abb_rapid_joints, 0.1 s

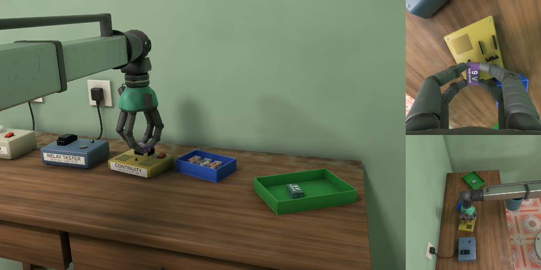R joints -69 210 223 0 -90 33, 381 850 78, 0 0 -100, 82 58 0, 20, tips 19 -19 146, 18 17 146, -18 17 146, -18 -19 146. Torso joints 794. Camera 450 -146 411, 8 95 -30, 100 -10 -2
MoveAbsJ [-68.7,209.6,223.1,0.3,-90.0,33.4], vmax, fine, tool0;
g_MoveTo 20.3;
Set_thumb [18.9,-19.0,146.0];
Set_index [18.4,17.3,146.2];
Set_middle [-18.4,17.1,146.0];
Set_ring [-18.4,-19.2,145.8];
Set_torso [794.4];

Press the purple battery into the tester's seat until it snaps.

MoveAbsJ [-69.7,226.5,239.9,0.2,-90.1,22.9], vmax, fine, tool0;
g_MoveTo 5.5;
Set_thumb [18.9,-4.4,140.4];
Set_index [18.4,-5.1,136.4];
Set_middle [-18.4,-3.3,137.3];
Set_ring [-18.4,1.3,137.6];
